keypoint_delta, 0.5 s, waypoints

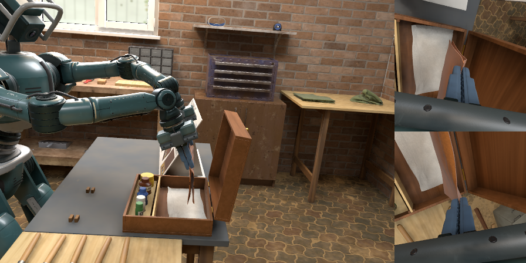R 5 396 1008, 41 91 1, 91 -41 2, 2. L 1 396 1217, 41 91 1, 91 -41 2, 2. Base. Camera 1404, 2 28 96, 100 -7 0

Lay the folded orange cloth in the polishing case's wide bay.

R527573502515494501506496501 L528574503506495501515493502 B500500500
